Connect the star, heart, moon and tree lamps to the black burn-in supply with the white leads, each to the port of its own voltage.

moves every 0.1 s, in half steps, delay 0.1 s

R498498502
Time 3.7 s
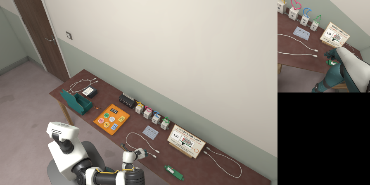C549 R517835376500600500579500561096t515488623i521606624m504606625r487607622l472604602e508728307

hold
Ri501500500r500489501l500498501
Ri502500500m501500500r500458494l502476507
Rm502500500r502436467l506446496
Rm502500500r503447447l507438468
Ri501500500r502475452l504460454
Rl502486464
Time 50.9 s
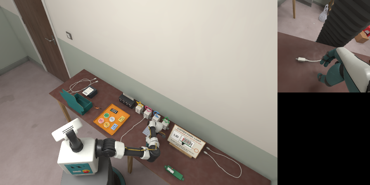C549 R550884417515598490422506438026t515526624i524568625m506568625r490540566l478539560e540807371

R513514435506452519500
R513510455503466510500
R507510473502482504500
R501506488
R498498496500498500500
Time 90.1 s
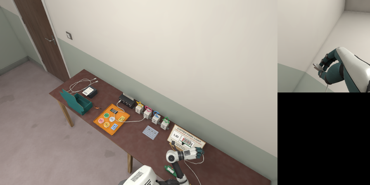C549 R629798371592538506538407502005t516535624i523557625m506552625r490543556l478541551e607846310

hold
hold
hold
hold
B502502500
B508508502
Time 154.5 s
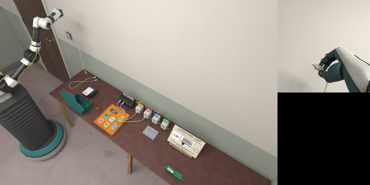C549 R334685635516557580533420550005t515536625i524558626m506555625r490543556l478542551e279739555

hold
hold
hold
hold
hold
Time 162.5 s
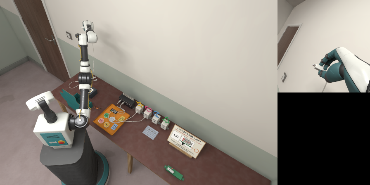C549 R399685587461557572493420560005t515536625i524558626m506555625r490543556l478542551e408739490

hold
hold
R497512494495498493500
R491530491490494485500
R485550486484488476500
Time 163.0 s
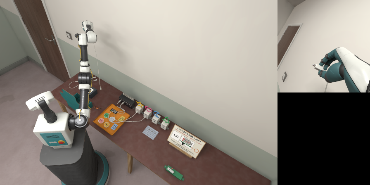C549 R398686587462559571491421561005t515536625i524558626m506555625r490543556l478542551e408739490

R482562484479484472500
R483556486481486474500
R487542489486490480500
R491528491491494489500
R495516493494496495500
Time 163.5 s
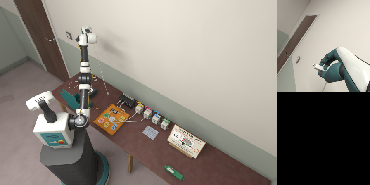C549 R395702584469577556468436570005t515536625i524558626m506555625r490543556l478542551e408741491

R497512494
R499512494
R496514496
R496514498
R496514496
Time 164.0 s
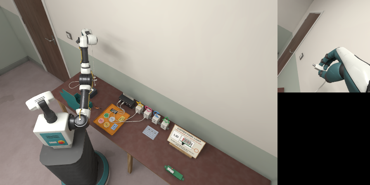C549 R395707583470579554466438571005t515536625i524558626m506555625r490543556l478542551e408746493

R496512496
R496514496
R498514496
R498514496
R496512496
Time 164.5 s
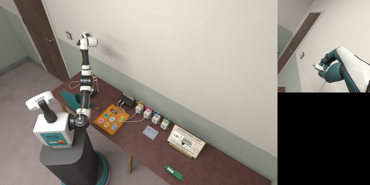C549 R395711583470579554466438571005t515536625i524558626m506555625r490543556l478542551e408752495

R496514498
R496514498
R496514496
R496514496
R498514496
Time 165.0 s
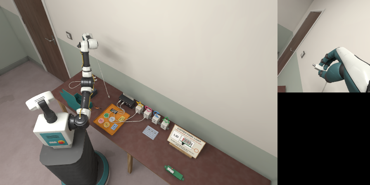C549 R395717583470579554466438571005t515536625i524558626m506555625r490543556l478542551e408758496

R498512498
R496504498
R496500496
hold
hold
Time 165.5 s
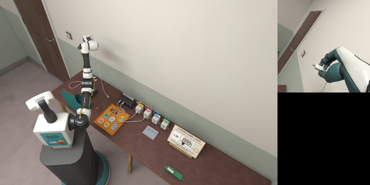C549 R395720583470579554466438571005t515536625i524558626m506555625r490543556l478542551e408762497

hold
hold
hold
R496494496
hold
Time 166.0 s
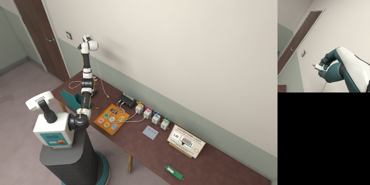C549 R395720583470579554466438571005t515536625i524558626m506555625r490543556l478542551e408762497

hold
hold
hold
hold
hold
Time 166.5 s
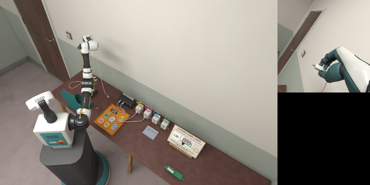C549 R395719583470579554466438571005t515536625i524558626m506555625r490543556l478542551e408762497

hold
hold
hold
hold
hold
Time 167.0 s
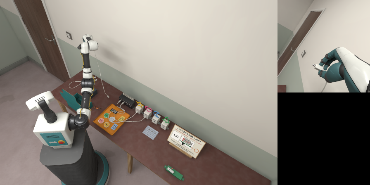C549 R395719583470579554466438571005t515536625i524558626m506555625r490543556l478542551e408762497

hold
hold
hold
hold
R511488487498508498500
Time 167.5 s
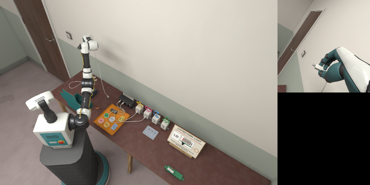C549 R395719583470579554466438571005t515536625i524558626m506555625r490543556l478542551e408762497

R527480473494518497500
R545470454490532497500
R560472442486544499500
R565488434485554505500
R565512436487558511500
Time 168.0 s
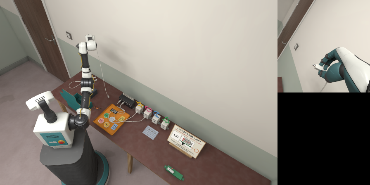C549 R406715575483583554482444581005t515536625i524558626m506555625r490543556l478542551e407759497

R564538446488560515500
R563556454492560517500
R565570456498562516500
R565578454501562512500
R561580452501558508500
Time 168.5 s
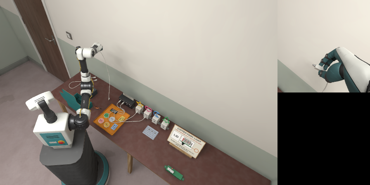C549 R425727561501585552537451579005t515536625i524558626m506555625r490543556l478542551e404773498

R560580450502554504500
R557584452498552500500
R555586453494548497500
R559586454490544495500
R563584456489542493500
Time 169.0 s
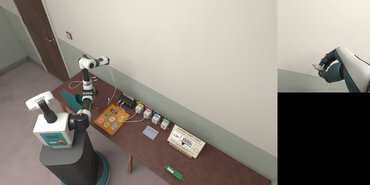C549 R443750548522585547572453551005t515536625i524558626m506555625r490543556l478542551e405796496

R566582461489538491500
R568578463489534491500
R572576463489534491500
R574574463491532491500
R576572466493528489500
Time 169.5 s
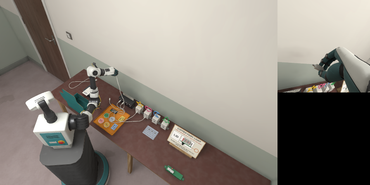C549 R463773537542586527583451528005t515536625i524558626m506555625r490543556l478542551e418816488

R576570466495526489500
R576572466497524490500
R576570466497522490500
R576568464497520490500
R574564463499518490500
